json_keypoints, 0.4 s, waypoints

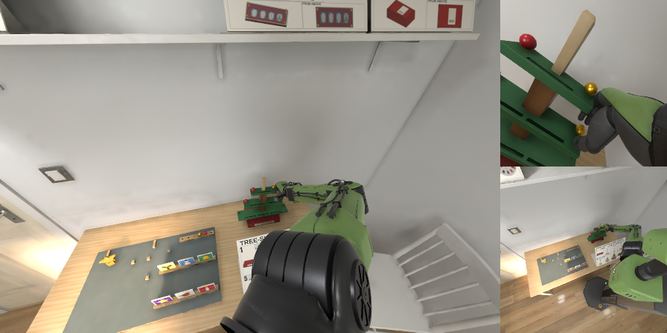R 267 -715 175, 11 -17 -98, 62 -76 20, 30, tips 15 25 124, 24 69 125, 6 70 126, -10 40 66. Base. Head -60 39. Camera 92 -75 902, 39 -68 -63, -87 -50 0
{"arm": {"points": [254.0, -694.9, 292.7, 251.3, -696.1, 170.1, 282.0, -734.1, 180.0], "thumb": [15.2, 24.7, 124.2], "index": [24.1, 69.4, 125.5], "middle": [5.9, 69.6, 125.7], "ring": [-9.8, 40.1, 65.9]}, "base": [0.0, 0.0, 0.000], "head": [-1.053, 0.677]}

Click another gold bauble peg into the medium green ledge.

{"arm": {"points": [258.5, -698.9, 289.6, 256.6, -701.5, 167.0, 288.2, -739.8, 177.9], "thumb": [15.1, 23.1, 124.3], "index": [24.2, 69.9, 125.5], "middle": [5.9, 69.8, 125.6], "ring": [-9.8, 40.1, 66.0]}, "head": [-1.051, 0.677]}
